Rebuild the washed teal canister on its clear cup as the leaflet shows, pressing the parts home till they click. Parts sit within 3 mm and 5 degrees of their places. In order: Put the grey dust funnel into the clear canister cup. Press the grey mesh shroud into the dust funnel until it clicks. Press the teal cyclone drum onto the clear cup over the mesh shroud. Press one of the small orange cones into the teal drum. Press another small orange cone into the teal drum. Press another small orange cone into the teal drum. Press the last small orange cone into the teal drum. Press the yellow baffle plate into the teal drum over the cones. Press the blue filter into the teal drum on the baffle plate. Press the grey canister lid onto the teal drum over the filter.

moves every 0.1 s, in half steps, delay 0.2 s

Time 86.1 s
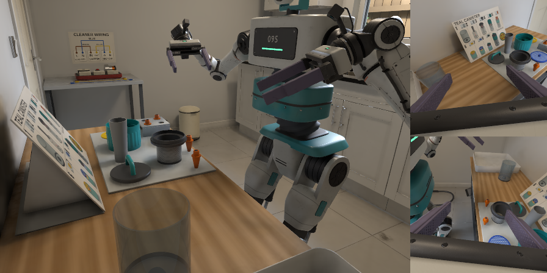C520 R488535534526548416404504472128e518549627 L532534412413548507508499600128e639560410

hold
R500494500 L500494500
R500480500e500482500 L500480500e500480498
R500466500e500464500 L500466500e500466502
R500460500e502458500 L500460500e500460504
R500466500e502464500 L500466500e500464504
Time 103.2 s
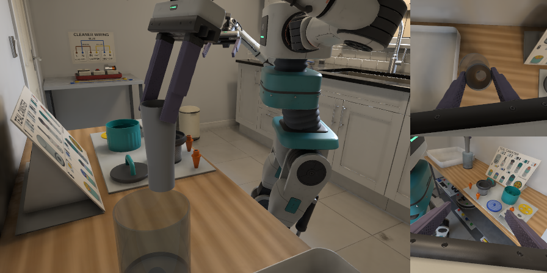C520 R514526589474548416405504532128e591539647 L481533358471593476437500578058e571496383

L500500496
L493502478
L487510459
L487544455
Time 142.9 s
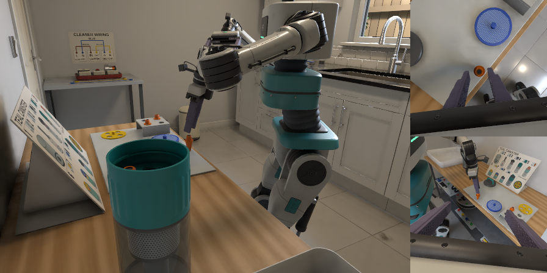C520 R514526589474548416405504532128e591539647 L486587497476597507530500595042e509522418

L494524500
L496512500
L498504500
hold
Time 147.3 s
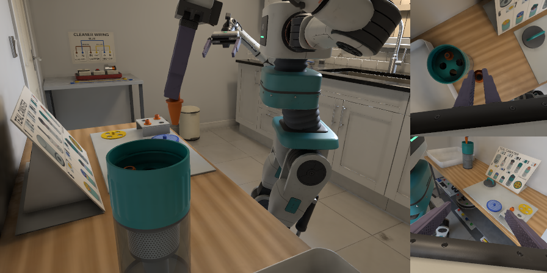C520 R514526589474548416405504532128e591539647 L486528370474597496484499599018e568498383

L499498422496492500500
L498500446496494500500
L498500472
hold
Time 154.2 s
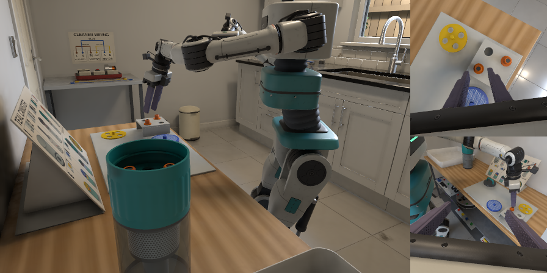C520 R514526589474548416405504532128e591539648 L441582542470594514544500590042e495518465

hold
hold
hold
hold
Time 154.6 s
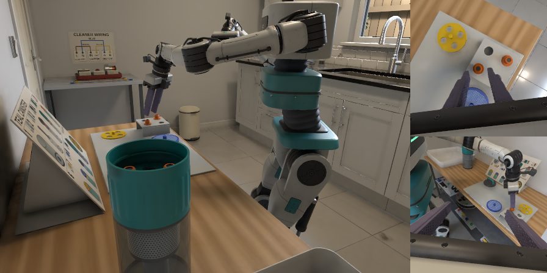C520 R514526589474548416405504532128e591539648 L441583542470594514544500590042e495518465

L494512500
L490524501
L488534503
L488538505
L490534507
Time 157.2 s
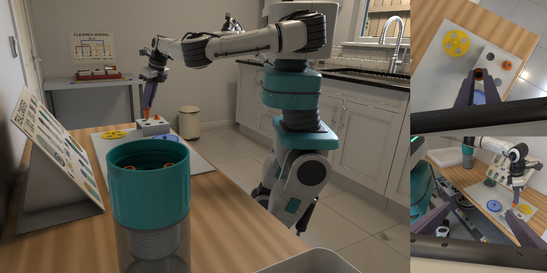C520 R514526589474548416405504532128e591539648 L438568539469594514542500591019e494512464

L518448405500470498500
L519466394500466498500
L521472390498464498500
L520474388498464498500
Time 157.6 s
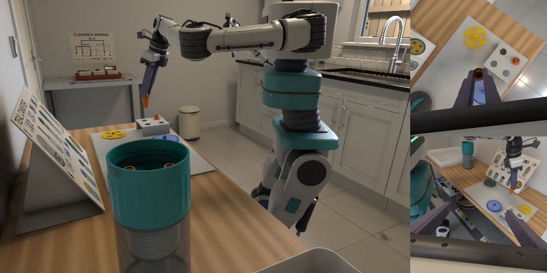C520 R514526589474548416405504532128e591539648 L442557519466594508521500598019e494507448

L520474388498464498500
L522474388500464498500
L523474390500464498500
L523474390498464498500e533482430
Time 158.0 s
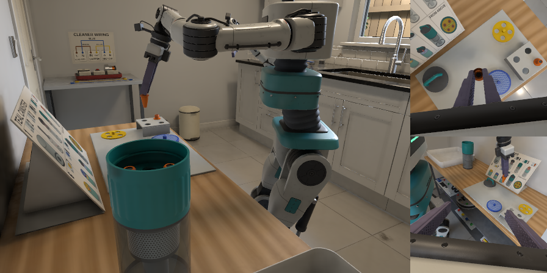C520 R514526589474548416405504532128e591539648 L446552498465594500498500600019e499505431

L523474390498464498500
L522474388498462498500
L522476388500464498500
Re500500502 L521472390500464500500e546480441
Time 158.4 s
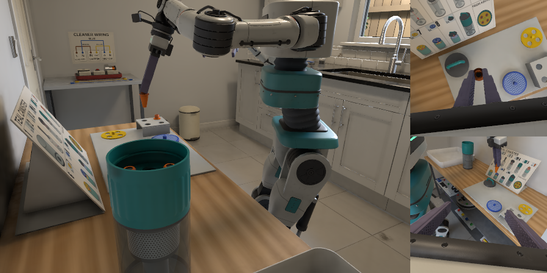C520 R514526589474548416405504532128e592539647 L452545471468594489468500595019e507502416

Re500502502 L523472390498464500500e548470445
L523472392498464498500e549476451
L523474392500466498500
L523476390500466500500
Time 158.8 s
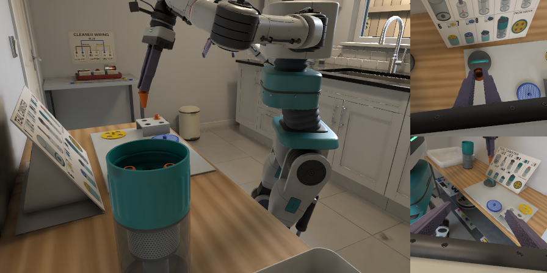C520 R514526589474548416405504532128e591539647 L456540450471594482447500585019e517497404

L525476390498464500500
L525478392498464500500
L523480390498464500500
L523482390498466500500
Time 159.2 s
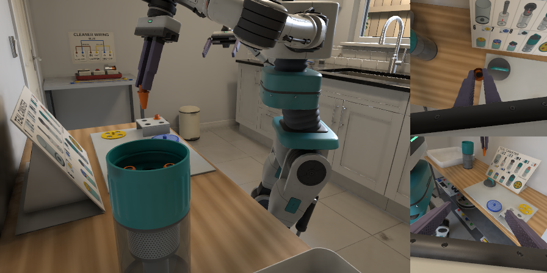C520 R514526589474548416405504532128e591539647 L462535427477594475427500568019e529497395

L525482390500466500500
L527484390500464500500
L525484390498464500500
L525486390498466500500
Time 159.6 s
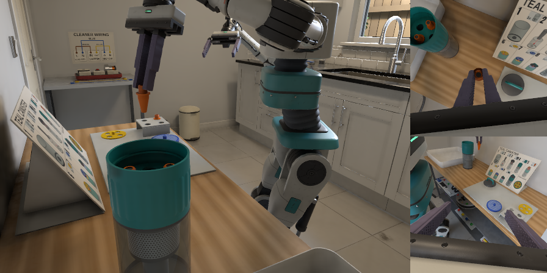C520 R514526589474548416405504532128e591539647 L468530399485594470410500543019e538497390

L525488392498466500500
L525490392498466500500
L525492390498464500500
L525494390498464500500
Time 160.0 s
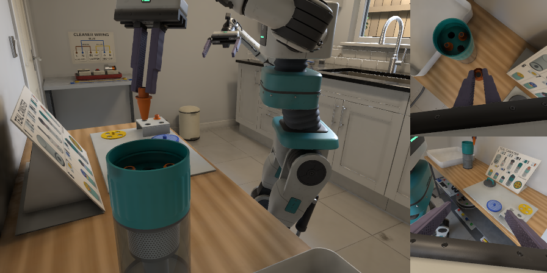C520 R514526589474548416405504532128e591539647 L473528376494594467402500518019e544497388

L525494392498466500500
L525496392498466500500e496488504
L523498396496468500500
L516496417496474500500
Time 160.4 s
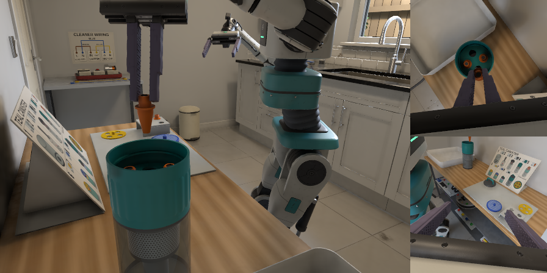C520 R514526589474548416405504532128e591539648 L479527355502594467400501495019e544496388

L510498443496482500500
L504498470
L499500490498498500500
hold
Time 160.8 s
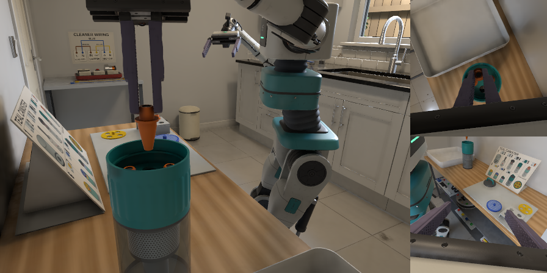C520 R514526589474548416405504532128e591539648 L482527341507594466402500481019e541494389

L498500502
hold
hold
L500518500
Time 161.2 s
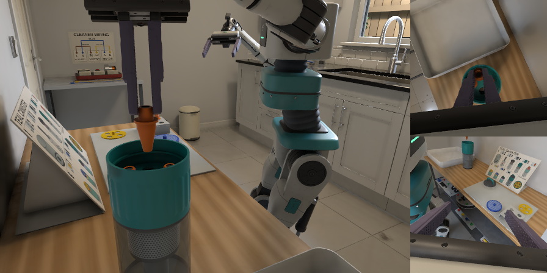C520 R514526589474548416405504532128e591539648 L481527342507594466402500480019e540494389

L500540502
L500562502
L498576502
L500574502
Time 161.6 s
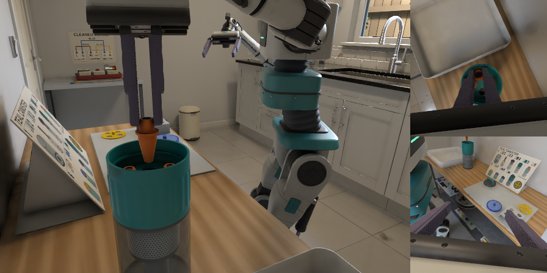C520 R514526589474548416405504532128e591539648 L481535342507594466402501480019e543497388

L500564502
L500554502
L500546500
L500538500
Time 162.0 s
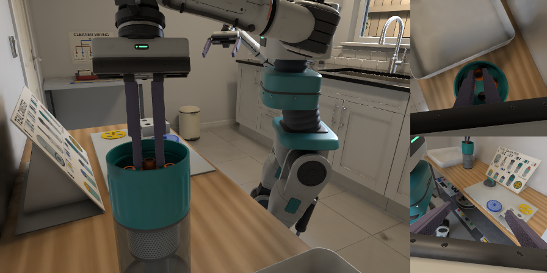C520 R514526589474548416405504532128e591539648 L481549342507594466402501480019e547500387

L500532500
L500526502
hold
hold
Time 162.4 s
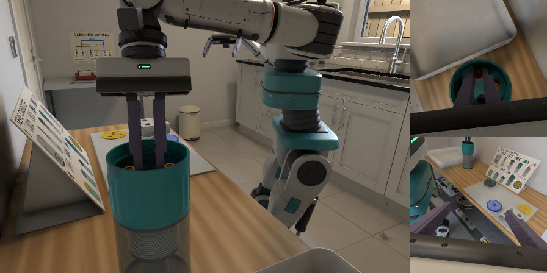C520 R514526589474548416405504532128e591539648 L481553342506593464402499480019e548501386

hold
L500512502506500498510
L500502502506500498508
L500500502
L500500502502500500500
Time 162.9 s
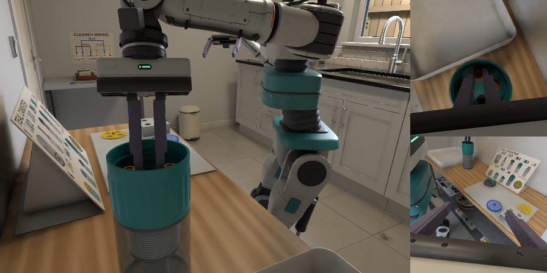C520 R514526589474548416405504532128e591539648 L481553342507593465402500480019e548501386

hold
hold
hold
hold
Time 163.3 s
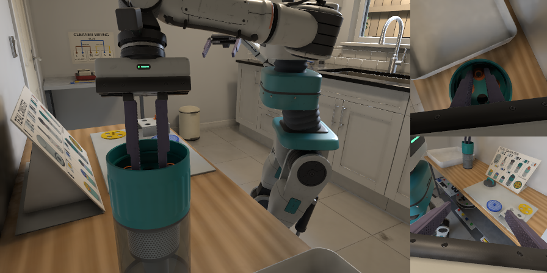C520 R514526589474548416405504532128e591539648 L481553342507594466402500480027e548501386

L500474500
L500448502500500500516
L499424510500502500500
L496414526500506500500
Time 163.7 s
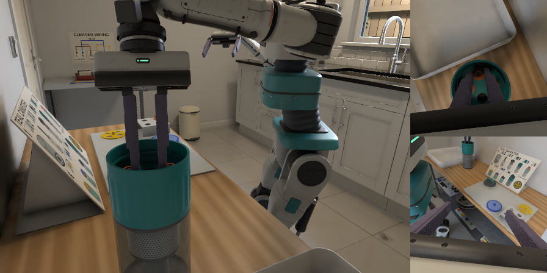C520 R514526589474548416405504532128e591539648 L481546343507594466402500480027e547500387

L490442559500516498500
L484482591498528498500
L483510603500532498500
L483522607502532500500
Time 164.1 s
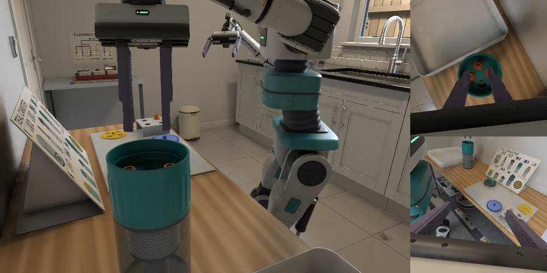C520 R514526589474548416405504532128e591539648 L478536357501594465400500496043e547499387

L481528608502534500500
L481528608502534498500e502498502
L481528610502534498500
L482528612502534500500
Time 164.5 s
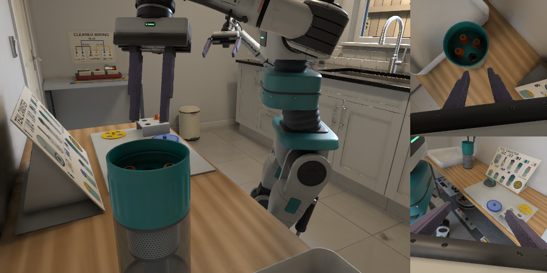C520 R514526589474548416405504532128e591539648 L475540377494593465402500517043e549499386

L483528609502532500500
L481528610502532500500
L481526610502534498500
L481526608502534498500
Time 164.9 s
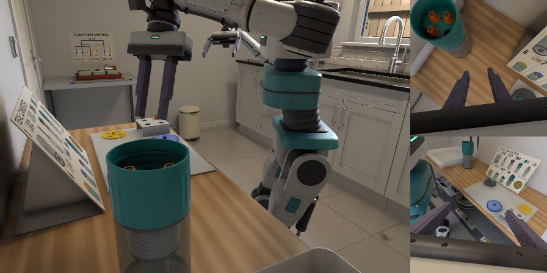C520 R514526589474548416405504532128e591539647 L470547404485593468410501544043e544500387

L481526608502534500500
L483526607502534500500e453502521
L483524609502534500500e448498528
L481524610502534500500
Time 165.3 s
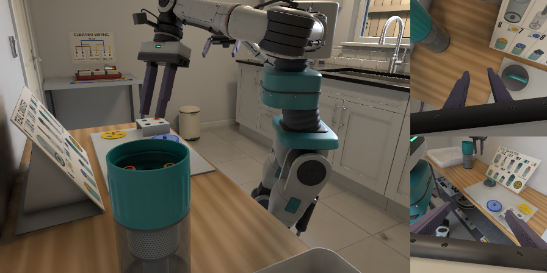C520 R514526589474548416405504532128e591539647 L467551424479594472422501563043e534501392

L483526607502534500500
L483526607502532500500
L483526609502532500500
L481524610502534500500
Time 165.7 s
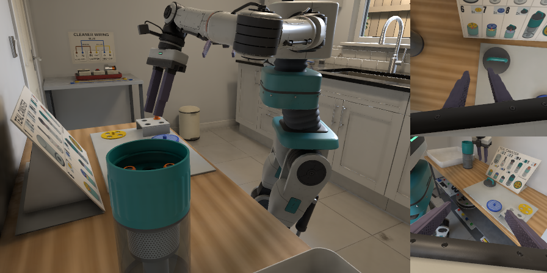C520 R514526588474548416405504532128e591539647 L463557451472594480443501582043e522503400

L483524607500534500500
L483524607500534500500
L483524609502534500500e454506559
L483524609502534500500
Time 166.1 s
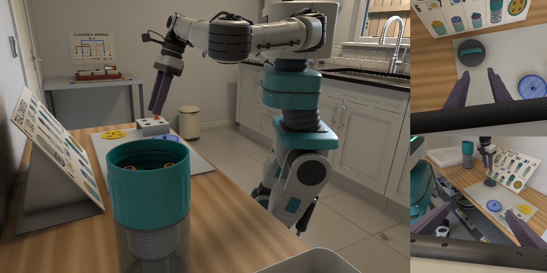C520 R514526589474548416405504532128e591539648 L459563475468594487466501594043e510506413

L483524609502534500500
L485526609500534500500
L485524609500534502500
L485524609502532502500
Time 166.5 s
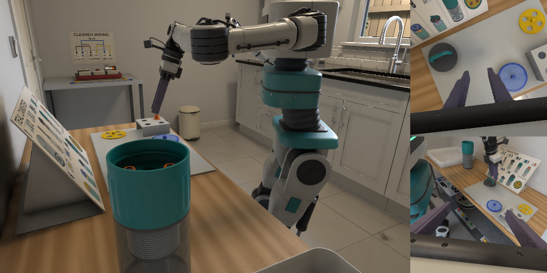C520 R514526589474548416405504532128e591539647 L456568496467594494487501599043e500508428

L483524609502532502500
L483524607502534500500
L485524607502534500500
L485524609502534502500
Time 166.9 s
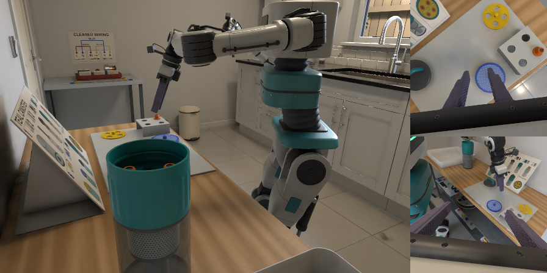C520 R514526589474548416405504532128e591539647 L452574522467594504515501599043e495511445

L485524609502534502500
L485524609502534500500
L485524607502532500500
L485522601502532502500
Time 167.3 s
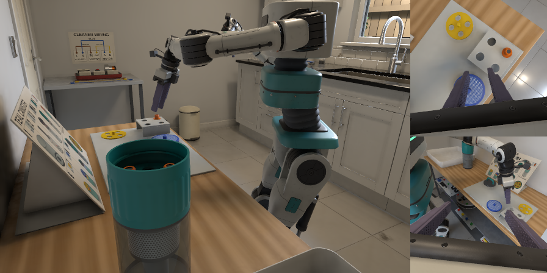C520 R514526589474549416405504532128e591539647 L449579546470595513540500592043e494513464

L489518581502526502500
L492512557500518502500
L494504528
L497500510502502502500
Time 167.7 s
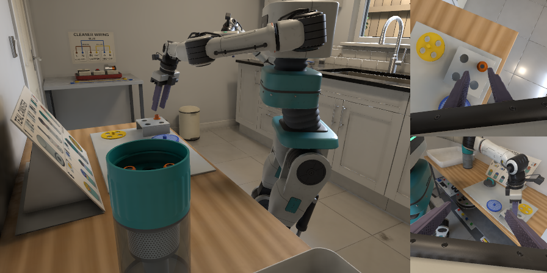C520 R514526589474549416405504532128e591539647 L447583562472594517555501584043e497515481

L498500500
hold
hold
hold
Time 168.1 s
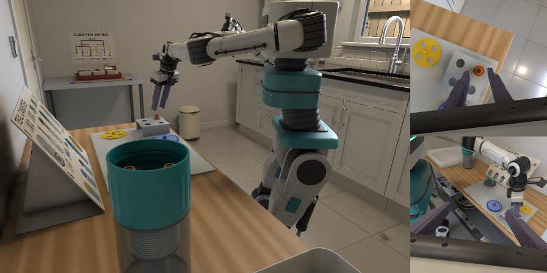C520 R514526589474548416405504532128e591539647 L447583563472594518555500584043e497515482

L496512500
L492524503
L488534505
L488538507
L490532507
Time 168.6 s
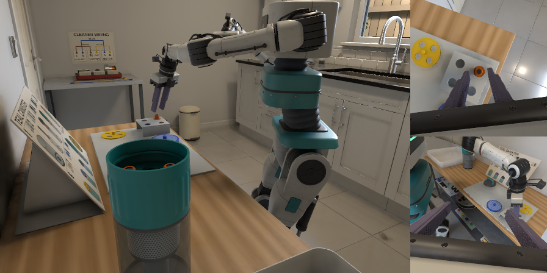C520 R514526589474548416405504532128e591539647 L445586563472594518555500584043e498517484

L492524505
L496514502
hold
hold
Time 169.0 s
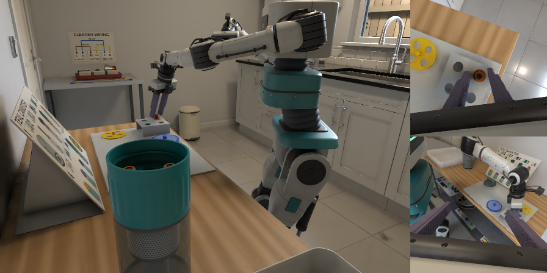C520 R514526589474548416405504532128e591539647 L444593564472594518555500584043e500519487

L500498500500500500460
L500500500500500500460
L500500500500500500460
hold
L500500500500500500472
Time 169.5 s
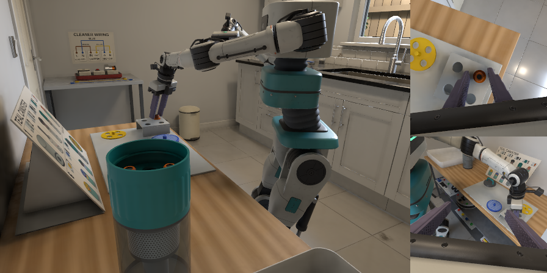C520 R514526589474548416405504532128e591539647 L444593564472594518555500584028e500519487

hold
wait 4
L500474500
L500446500
L500418494
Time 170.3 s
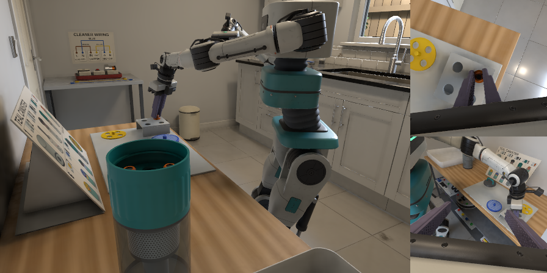C520 R514526589474548416405504532128e591539647 L444592564472594518555500584019e500518487

L501404484500498500500
L507412455500488498500
L511432425500476498500
L513454403500470498500
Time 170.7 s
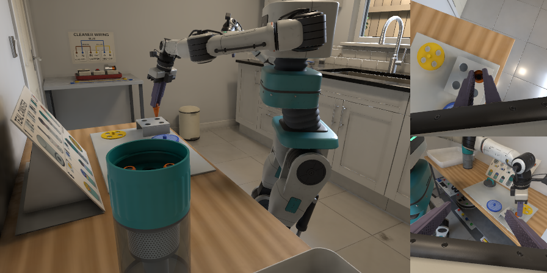C520 R514526589474548416405504532128e592539647 L444572560471594518552500586019e496509480

L515468391498466498500
L514474389498464498500
L514476389498462498500
L516478387498462498500
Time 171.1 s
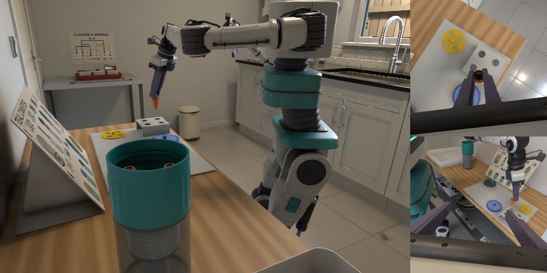C520 R514526589474548416405504532128e592539647 L447564540467594511533500594019e493506459

L516476387500464498500
L516476389500464498500
L516476389498462498500
L516476389498462498500
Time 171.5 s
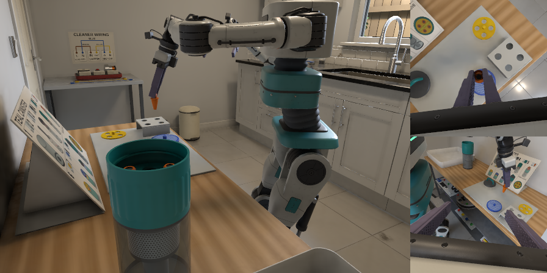C520 R514526589474548416405504532128e592539647 L450558516465594503506499600019e495504441

L518476386498464498500
L518476386498464498500
L516476389500462498500
Re500500502 L516476389500462498500e540484433
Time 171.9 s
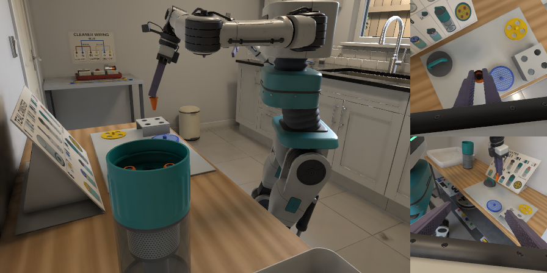C520 R514526589474548416405504532128e592539647 L454553492466594493479500598019e502502425

L516476389498462500500
L518476388498464498500
L518474388498464498500
L518474388498464500500e552476446
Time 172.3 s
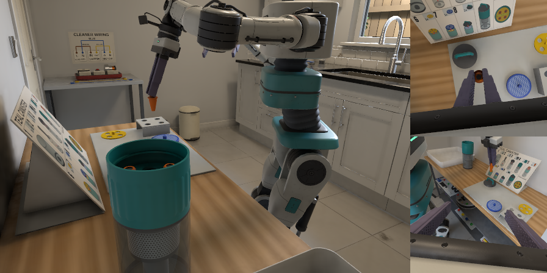C520 R514526589474548416405504532128e591539647 L458547465470594483450500587019e511499411

L519474390500464500500e557474448
L521474390500464498500e555484454
L519474390500464498500
L519474390498464500500
